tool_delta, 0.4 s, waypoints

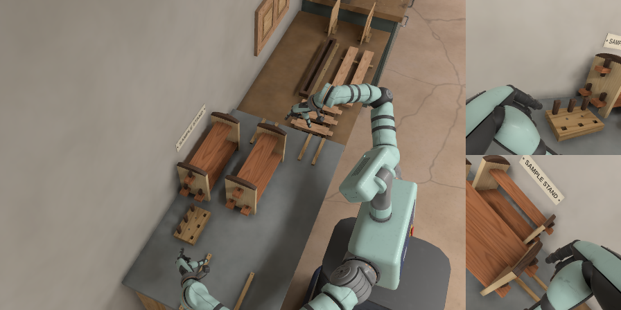R 226 1270 1122, 0 100 0, -91 0 42, 60, tips 12 -10 103, 13 89 104, 5 36 62. L -179 1415 625, 35 57 74, 90 1 -43, 59, tips 13 11 103, 13 -86 105, 5 -36 62. Base. Camera 2363, -2 80 60, 100 3 0

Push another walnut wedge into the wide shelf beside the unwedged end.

R500500500500500500499t500501500i500500500m500500500 L496444532500500500476t500481501i500515501m500500500 B500500500
